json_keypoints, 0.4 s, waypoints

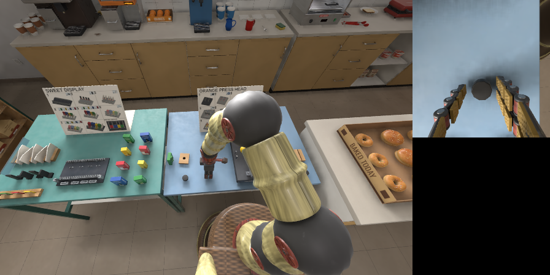R 379 204 27, 1 1 -100, -100 -5 -1, 56. Base. Camera 46 199 929, 53 3 -84, 6 -100 0
{"arm": {"points": [378.7, 202.7, 147.4, 417.1, 205.6, 27.7, 341.6, 201.5, 27.2]}, "base": [0.0, 0.0, 0.000]}

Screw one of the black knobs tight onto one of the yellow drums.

{"arm": {"points": [378.4, 202.3, 147.1, 401.5, 204.5, 27.3, 356.9, 202.1, 26.9]}, "base": [0.1, 0.1, 0.000]}
